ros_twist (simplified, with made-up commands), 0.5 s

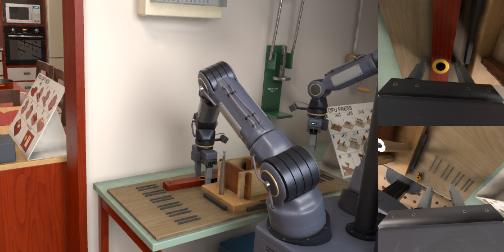R 391 -265 953, 0 1 -100, 60 -80 -1, 38. L 570 95 829, 0 0 -100, -100 8 0, 64. Base. Camera -591 919 1402, 81 -53 -25, -53 -84 5

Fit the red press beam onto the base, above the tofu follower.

right_twist: {linear: {x: 0.000, y: 0.000, z: 0.000}, angular: {x: 0.00, y: 0.00, z: 0.00}}
right_gripper: {position: 0.038}
left_twist: {linear: {x: 0.000, y: -0.001, z: 0.000}, angular: {x: 0.00, y: 0.00, z: 0.00}}
left_gripper: {position: 0.024}
cmd_vel: {linear: {x: 0.000, y: 0.000}, angular: {z: 0.000}}
